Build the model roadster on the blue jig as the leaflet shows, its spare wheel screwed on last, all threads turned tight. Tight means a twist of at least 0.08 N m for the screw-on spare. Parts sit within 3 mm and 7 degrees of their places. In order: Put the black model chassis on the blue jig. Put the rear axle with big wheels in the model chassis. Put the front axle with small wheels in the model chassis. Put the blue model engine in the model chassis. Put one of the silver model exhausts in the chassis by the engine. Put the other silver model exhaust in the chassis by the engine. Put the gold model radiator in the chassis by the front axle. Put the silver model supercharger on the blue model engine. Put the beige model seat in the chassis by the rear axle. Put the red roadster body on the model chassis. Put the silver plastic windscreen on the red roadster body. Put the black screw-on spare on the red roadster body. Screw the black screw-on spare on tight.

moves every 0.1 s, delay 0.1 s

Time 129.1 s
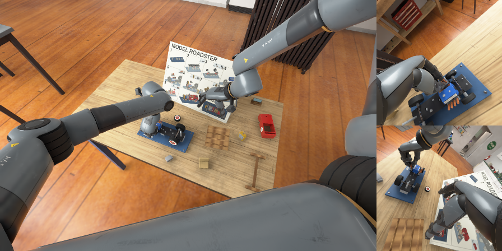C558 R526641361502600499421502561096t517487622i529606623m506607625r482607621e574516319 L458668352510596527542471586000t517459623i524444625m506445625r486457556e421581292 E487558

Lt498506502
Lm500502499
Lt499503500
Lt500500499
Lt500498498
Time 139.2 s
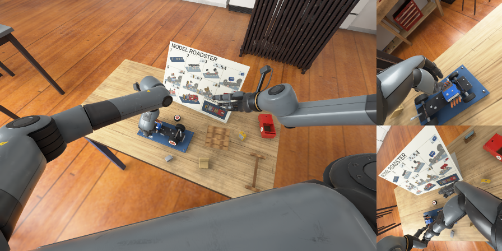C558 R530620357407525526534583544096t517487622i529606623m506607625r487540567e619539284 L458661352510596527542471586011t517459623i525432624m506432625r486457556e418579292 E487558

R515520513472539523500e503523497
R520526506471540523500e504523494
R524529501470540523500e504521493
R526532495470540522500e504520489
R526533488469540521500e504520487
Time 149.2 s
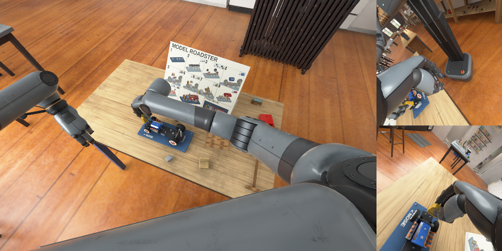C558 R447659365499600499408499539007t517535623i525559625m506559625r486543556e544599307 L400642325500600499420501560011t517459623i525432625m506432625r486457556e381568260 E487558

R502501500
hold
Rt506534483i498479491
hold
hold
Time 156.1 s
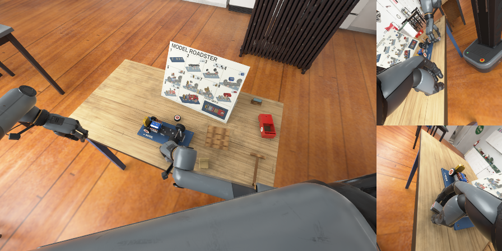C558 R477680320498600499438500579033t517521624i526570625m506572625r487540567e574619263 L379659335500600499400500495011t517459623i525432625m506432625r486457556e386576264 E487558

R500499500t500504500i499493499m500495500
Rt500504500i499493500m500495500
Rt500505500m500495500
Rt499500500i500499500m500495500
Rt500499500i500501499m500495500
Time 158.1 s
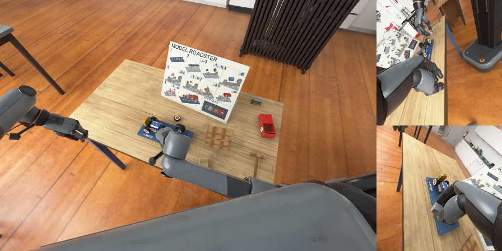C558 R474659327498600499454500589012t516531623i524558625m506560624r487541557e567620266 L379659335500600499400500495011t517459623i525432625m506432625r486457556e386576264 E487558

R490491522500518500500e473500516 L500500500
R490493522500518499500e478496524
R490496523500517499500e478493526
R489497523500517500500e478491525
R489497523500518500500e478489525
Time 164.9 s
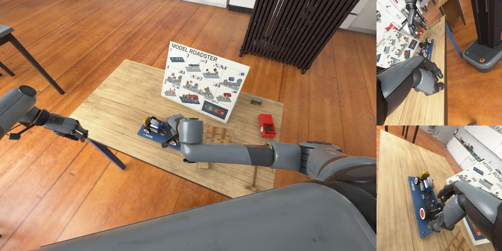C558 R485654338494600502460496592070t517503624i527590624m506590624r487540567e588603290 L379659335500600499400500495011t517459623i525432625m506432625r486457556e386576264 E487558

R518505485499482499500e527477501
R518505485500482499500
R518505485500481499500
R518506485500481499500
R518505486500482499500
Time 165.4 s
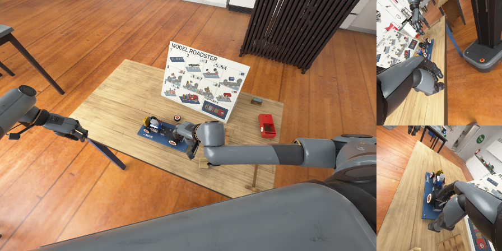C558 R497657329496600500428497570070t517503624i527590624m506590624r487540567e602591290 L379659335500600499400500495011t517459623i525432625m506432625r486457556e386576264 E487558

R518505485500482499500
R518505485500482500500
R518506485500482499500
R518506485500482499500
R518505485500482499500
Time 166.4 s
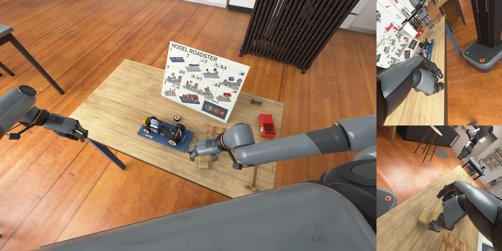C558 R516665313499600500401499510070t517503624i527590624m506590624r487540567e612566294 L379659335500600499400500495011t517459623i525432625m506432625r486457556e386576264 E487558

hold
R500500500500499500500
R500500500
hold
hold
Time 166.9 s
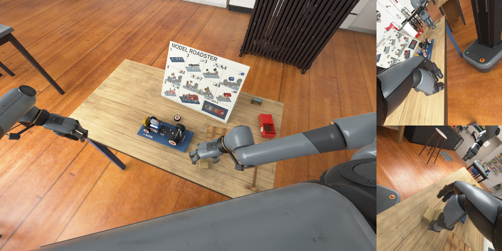C558 R518668312499600500400499506070t517503624i527590624m506590624r487540567e611566296 L379659335500600499400500495011t517459623i525432625m506432625r486457556e386576264 E487558

hold
R501512500499501500500t500505500i499494500m500495500
R501524501
R501525501t500505500i499494500m500495500
R501520500t500505500i499494500m500495500
R501512500500500499500t500504500i499494500m500495500
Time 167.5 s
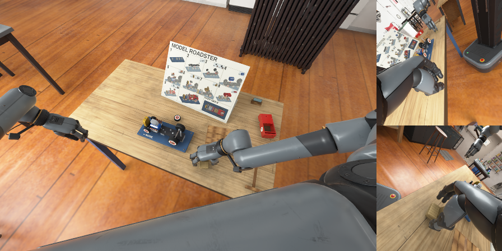C558 R518676312499600499400499506060t517508624i527584624m506585625r487540567e609572296 L379659335500600499400500495011t517459623i525432625m506432625r486457556e386576264 E487558

Rt500504500m500495500
R500500500500500500500t500504500i500495500m500495500
Rt500504500i500495500m500495500
Rt500504500m500495500
Rt500504500i500496500m500495500
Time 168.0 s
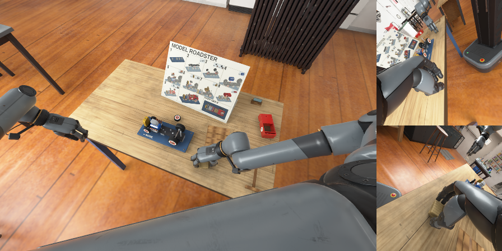C558 R518679312499600499400499506047t517514624i526576624m506578625r487540567e608574296 L379659335500600499400500495011t517459623i525432625m506432625r486457556e386576264 E487558

Rt500504500i500496500m500495500
Rt500504500i500496500m500495500
Rt499500500i500501500m500499500
Rt501514498i500495499m500494498r500500499
Rt502528493i499488497m500488496r500500497
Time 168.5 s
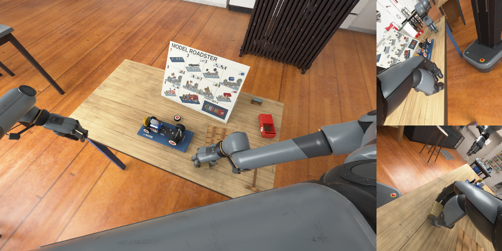C558 R518679312499600499400499506040t517516624i526573625m506572625r487540567e608574296 L379659335500600499400500495011t517459623i525432625m506432625r486457556e386576264 E487558

Rt504538488i499482495m500483493
Rt503536488r500500497
Rt504537488i498480495m500480493r500500497
R499497500r500500497
R498483500500501500500r500500497
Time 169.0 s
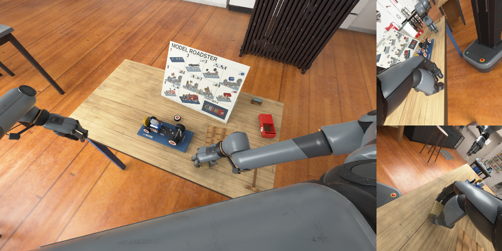C558 R518679312499600499400499506036t517519623i526571624m506572624r487540562e608574296 L379659335500600499400500495011t517459623i525432625m506432625r486457556e386576264 E487558

R496469502500503500500
R489464505500509500500t504537487r500501497
R483467508500514500500e505500492
R479476509500517500500
R477485511500518500500m500481493r500501498
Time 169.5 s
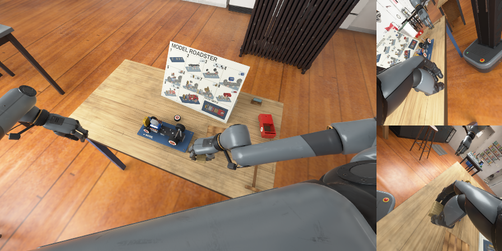C558 R512664315499600499402500522036t517519623i526571625m506571625r487541558e611570294 L379659335500600499400500495011t517459623i525432625m506432625r486457556e386576264 E487558

R477492511500519500500
R478496511500519500500
R478498511500519500500
R477498511501518500500
R477499511501518500500
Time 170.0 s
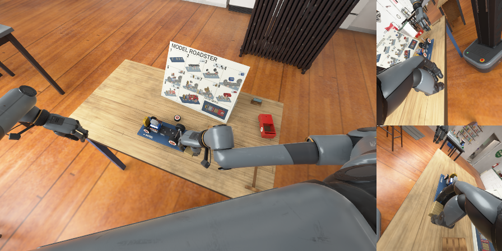C558 R500660321499600498417500555036t517519623i526571625m506572625r487542556e606585290 L379659335500600499400500495011t517459623i525432625m506432625r486457556e386576264 E487558

R479499511500518500500
R480499512500518500500
R481499513501519500500
R484499512500519500500e474520502
R486499513500518499500
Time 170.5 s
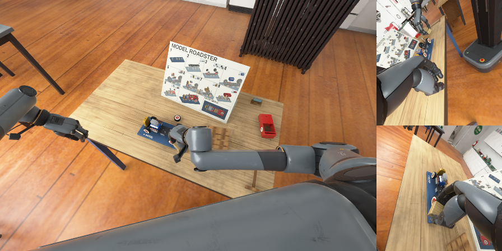C558 R488660328499600498441501581036t517519623i526571625m506572625r487542556e593600289 L379659335500600499400500495011t517459623i525432625m506432625r486457556e386576264 E487558

R487499514500518499500
R487498514501518500500
R489499514501518500500
R491499515500518500500
R491499515500518500500
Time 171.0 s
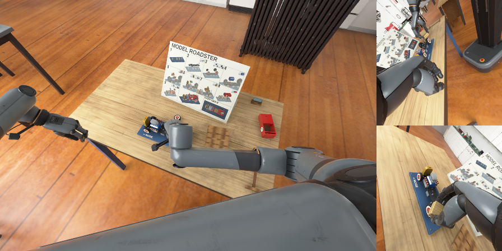C558 R482659336499600499473501596036t517519623i526571625m506572625r487542556e578608289 L379659335500600499400500495011t517459623i525432625m506432625r486457556e386576264 E487558

R492499515500519500500
R493498515500519500500e473504504
R493498516500518499500
R494499516500518499500
R494499516501518500500
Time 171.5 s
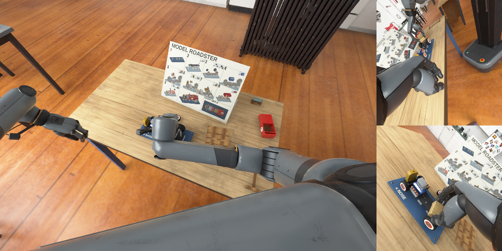C558 R477659345500600498508502600036t517519623i526571625m506572625r487542556e563612291 L379659335500600499400500495011t517459623i525432625m506432625r486457556e386576264 E487558

R493499516501518500500
R493502515500517500500
R495512511500513500500
R498520506500508499500
R500514502
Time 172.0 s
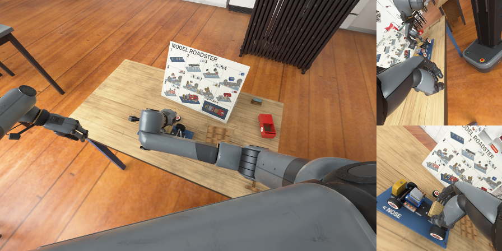C558 R474662352499600498537502593036t517519623i526571625m506572625r487542556e549612291 L379659335500600499400500495011t517459623i525432625m506432625r486457556e386576264 E487558

R500505500
hold
hold
hold
R500502501
R499505502501501500500
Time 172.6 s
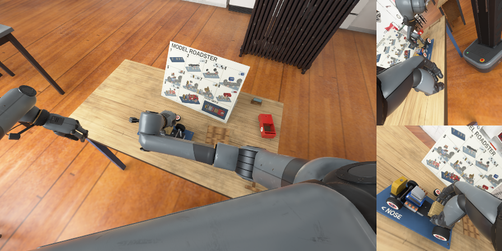C558 R474665353500600498538501592036t517519623i526571625m506572625r487542556e547612291 L379659335500600499400500495011t517459623i525432625m506432625r486457556e386576264 E487558

R499506502t505537487r500501500
R499505501501501499500
R500503501
R500501500
R500503500
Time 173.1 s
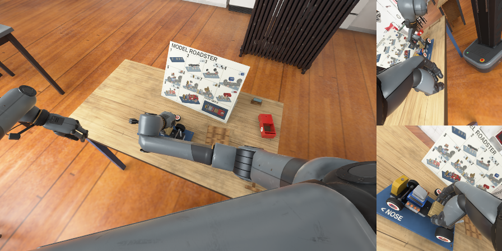C558 R474667354501600500540500592036t517519623i526571625m506572625r486543556e545612291 L379659335500600499400500495011t517459623i525432625m506432625r486457556e386576264 E487558

R500505500
R500506500
R500505500
R500503500
hold
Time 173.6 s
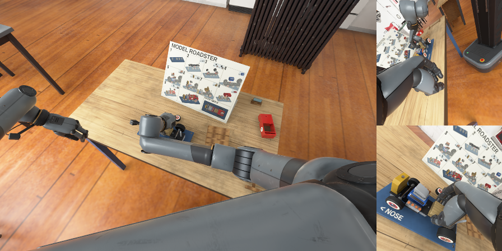C558 R474670354501600500540500592036t517519623i526571625m506571625r486543556e544612291 L379659335500600499400500495011t517459623i525432625m506432625r486457556e386576264 E487558

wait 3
Rt502520496i499490498m500490497
Rt500499500i500499500m500499500
Ri500501500m500501500
Rt500499500i500502500m500502500
Rt500499500i500502500m500502500
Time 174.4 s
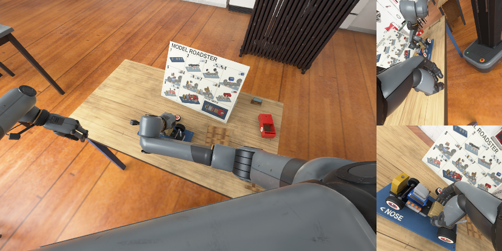C558 R473670354501600500540500592040t517517624i526572625m506573625r486543556e544612291 L379659335500600499400500495011t517459623i525432625m506432625r486457556e386576264 E487558

Rt500498500i500503500m500503500
Rt500493500i501508500m500508500r500499504
Rt500495500m500507500r500499505
Rt500497500r500499505
Ri500501500r500499505
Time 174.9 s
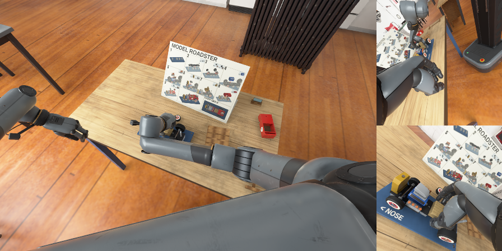C558 R474670354501600500540500592053t517511624i527581625m506581625r487542560e544612291 L379659335500600499400500495011t517459623i525432625m506432625r486457556e386576264 E487558

Rt500501500r500499505
Rr500499504
hold
Rr500500501
Rr500500501
R500492500t500495500i501506500m500505500e503498504
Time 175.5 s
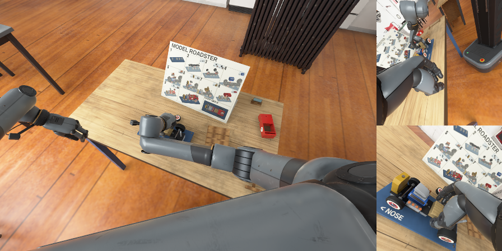C558 R474670354501600500540500592053t517512624i527581625m506581625r487540566e544612291 L379659335500600499400500495011t517459623i525432625m506432625r486457556e386576264 E487558

R500478500t500489500i501511500m500511500
R505469500500498500500t500484500i502516500m500516500
R512466500500496500500
R523474501500491500500
R534488503500486500500e546499500
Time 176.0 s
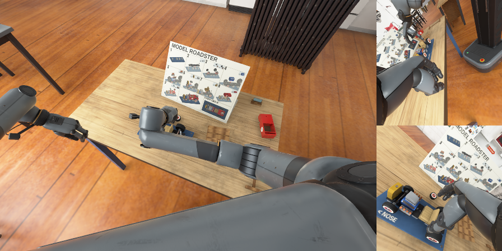C558 R477656354500600500535500594084t517497624i528597625m506597625r487540567e550612293 L379659335500600499400500495011t517459623i525432625m506432625r486457556e386576264 E487558

R542499503500483500500e555496497
R543502503500482500500e556492492
R542502503500482501500e554488490
R542502502500482500500e552484490
R542501502500482500500
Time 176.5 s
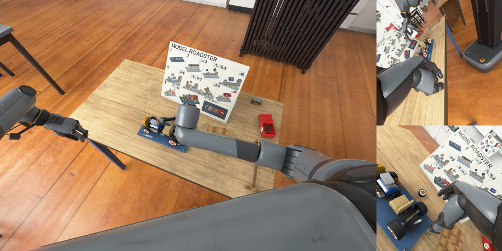C558 R499656355500600501503499600086t517495624i528598625m506598625r487540567e577608290 L379659335500600499400500495011t517459623i525432625m506432625r486457556e386576264 E487558

R542501503500482500500
R542501503500482500500
R542502503500482500500
R542502503499482500500
R542501503499483501500e533459495
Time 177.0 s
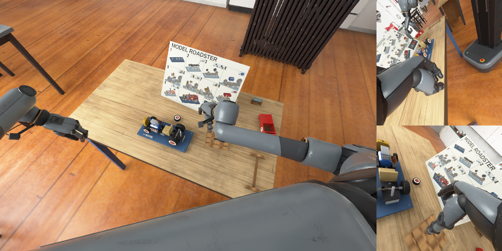C558 R523657357500600501468499595086t517495624i528598625m506598625r487540567e602595283 L379659335500600499400500495011t517459623i525432625m506432625r486457556e386576264 E487558

R542501503500483501500
R542501503500482500500
R541502503500482500500
R541502503500482500500
R537501503499484500500
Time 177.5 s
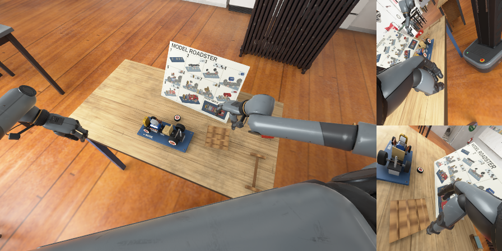C558 R543657358499600500441499581086t517495624i528598625m506598625r487540567e617572282 L379659335500600499400500495011t517459623i525432625m506432625r486457556e386576264 E487558

R529500503499487500500
R524500502500490500500
R523501501500491500500
R523501501499491500500
R522501501499491500500
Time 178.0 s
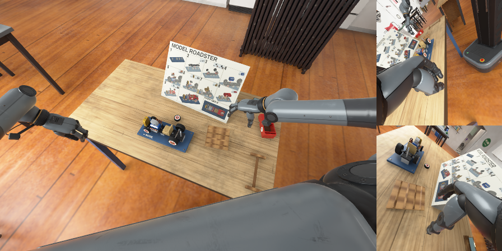C558 R562658360499600500422499563086t517495624i528598625m506598625r487540567e618553288 L379659335500600499400500495011t517459623i525432625m506432625r486457556e386576264 E487558

R521501500499490500500
R523501500499489500500e503509493
R530501501500486500500e503514492
R538502501500483500500e501516495
R541501502500482500500e498516502
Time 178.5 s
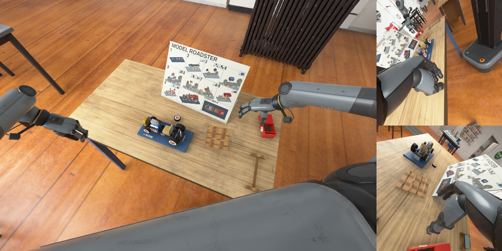C558 R576659361499600500410499545086t517495624i528598625m506598625r487540567e618555287 L379659335500600499400500495011t517459623i525432625m506432625r486457556e386576264 E487558

R542502503500482500500e495514507
R542502503500482500500e493517509
R540503503499482500500e489520513
R531511501499487500500
R519517501500492499500
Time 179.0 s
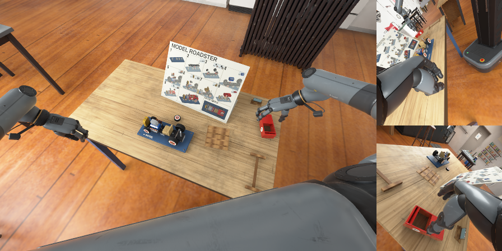C558 R599660363498600499401498513086t517495624i528598625m506598625r487540567e615564290 L379659335500600499400500495011t517459623i525432625m506432625r486457556e386576264 E487558

R508514500500496499500
R502504500
hold
hold
hold
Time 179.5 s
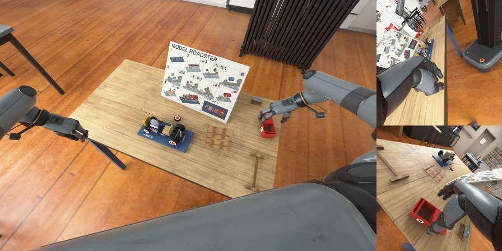C558 R602665362498600499400498507086t517495624i528598625m506598625r487540567e612569293 L379659335500600499400500495011t517459623i525432625m506432625r486457556e386576264 E487558

hold
R501513500499500499500t500502500i500498500m500498500
R501525500498500498500t500505500i500496500m500496500
R500527500
R500522500t500504500i500496500m500496500
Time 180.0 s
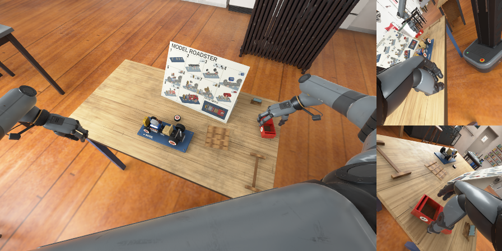C558 R602672362500600497400500508080t517499624i528595625m506596625r487540567e609574295 L379659335500600499400500495011t517459623i525432625m506432625r486457556e386576264 E487558

R500512500t500504500i500496500m500496500
Rt500504500i500496500m500496500
R501500500t500504500i500496500m500496500
Rt500504500i500496500m500495500
Rt500504500i500496500m500495500
